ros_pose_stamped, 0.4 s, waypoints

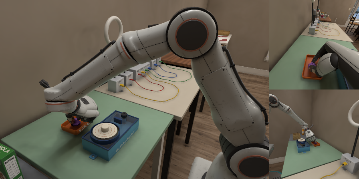R 706 -5 45, 48 -9 -87, -17 -98 0, 3, tips 22 48 176, 23 82 178, 10 64 89, -14 61 79, -31 59 72. Camera 167 475 527, 41 -80 -43, -88 -47 4
pose: {position: {x: 0.7059, y: -0.0045, z: 0.0445}, orientation: {x: 0.964, y: -0.084, z: 0.252, w: 0.023}}
gripper: {position: 0.0034}
thumb: {thumb_x: 0.0219, thumb_y: 0.0484, thumb_z: 0.1764}
index: {index_x: 0.0228, index_y: 0.0822, index_z: 0.1778}
middle: {middle_x: 0.0095, middle_y: 0.0641, middle_z: 0.0888}
ring: {ring_x: -0.0141, ring_y: 0.0611, ring_z: 0.0794}
little: {little_x: -0.0314, little_y: 0.0594, little_z: 0.0720}

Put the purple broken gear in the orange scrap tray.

pose: {position: {x: 0.7059, y: -0.0046, z: 0.0405}, orientation: {x: 0.964, y: -0.089, z: 0.251, w: 0.025}}
gripper: {position: 0.0000}
thumb: {thumb_x: 0.0234, thumb_y: 0.0554, thumb_z: 0.1748}
index: {index_x: 0.0238, index_y: 0.0747, index_z: 0.1756}
middle: {middle_x: 0.0094, middle_y: 0.0634, middle_z: 0.0892}
ring: {ring_x: -0.0143, ring_y: 0.0615, ring_z: 0.0792}
little: {little_x: -0.0303, little_y: 0.0592, little_z: 0.0729}
